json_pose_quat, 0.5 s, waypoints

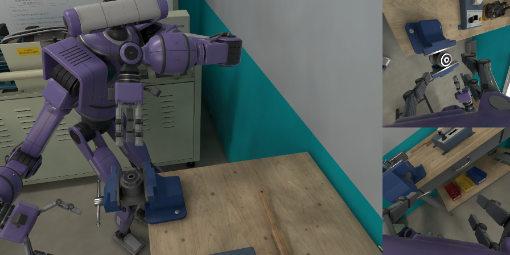R 346 -515 946, 67 47 -58, 13 -84 -53, 128. L 360 -252 1130, 31 -48 -82, 61 -56 56, 84. Camera 888 -703 1704, -44 65 -62, 83 56 0
{"right": {"position": [0.346, -0.515, 0.946], "rotation": [0.280, -0.887, 0.042, -0.366], "gripper": 0.128}, "left": {"position": [0.360, -0.252, 1.130], "rotation": [0.294, 0.882, 0.364, 0.055], "gripper": 0.084}}

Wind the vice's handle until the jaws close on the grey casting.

{"done": true}
